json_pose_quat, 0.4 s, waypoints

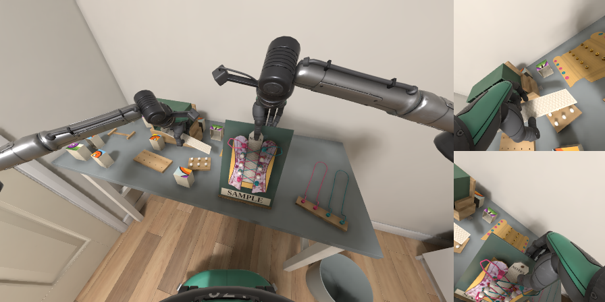R 479 -94 265, 0 0 -100, 96 -26 0, 33, tips 15 10 125, 21 57 125, 4 60 125, -12 55 122, -28 58 110. L 558 161 152, 0 0 -100, -99 12 0, 23, tips 16 -20 107, 17 -72 108, 6 -45 63, -10 -43 55, -22 -42 50. Base. Head 0 41. Camera 120 0 540, 69 0 -72, 0 -100 0
{"right": {"position": [0.479, -0.094, 0.265], "rotation": [0.001, -0.795, -0.606, 0.002], "gripper": 0.033, "thumb": [0.015, 0.010, 0.125], "index": [0.021, 0.057, 0.125], "middle": [0.004, 0.060, 0.125], "ring": [-0.012, 0.055, 0.122], "little": [-0.028, 0.058, 0.110]}, "left": {"position": [0.558, 0.161, 0.152], "rotation": [0.001, -0.662, 0.750, -0.001], "gripper": 0.023, "thumb": [0.016, -0.020, 0.107], "index": [0.017, -0.072, 0.108], "middle": [0.006, -0.045, 0.063], "ring": [-0.010, -0.043, 0.055], "little": [-0.022, -0.042, 0.050]}, "base": [0.000, 0.000, 0.000], "head": [0.000, 0.720]}

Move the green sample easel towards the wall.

{"right": {"position": [0.478, -0.094, 0.270], "rotation": [0.000, -0.795, -0.606, 0.002], "gripper": 0.024, "thumb": [0.015, 0.013, 0.125], "index": [0.021, 0.051, 0.126], "middle": [0.004, 0.053, 0.125], "ring": [-0.013, 0.053, 0.121], "little": [-0.028, 0.057, 0.110]}, "left": {"position": [0.558, 0.160, 0.152], "gripper": 0.008, "thumb": [0.016, -0.027, 0.105], "index": [0.019, -0.064, 0.104], "ring": [-0.010, -0.044, 0.055], "little": [-0.022, -0.041, 0.051]}}
